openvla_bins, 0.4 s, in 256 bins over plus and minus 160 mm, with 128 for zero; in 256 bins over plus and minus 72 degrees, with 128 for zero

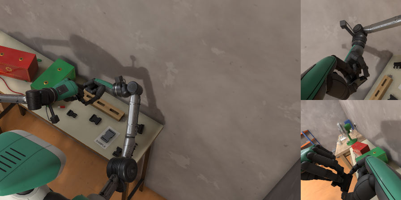R -278 -15 1659, -82 58 2, -50 -73 46, 33, tips 14 12 124, 14 75 125, 6 45 63, -10 42 56, -22 42 51. L -294 -17 1627, 19 18 96, -80 60 5, 8, tips 15 -33 124, 24 -55 125, 6 -55 124, -10 -40 64, -21 -39 58. Camera 2455, 9 -57 -82

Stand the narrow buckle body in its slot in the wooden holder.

143 135 129 133 131 124 121 128 122 128 129 137 128 128 128 133 128 127 131 127 128 130 124 124 117 128 128 128 0 128 128 128 128 129 128 128 128 128 128 128 124 129 127 125
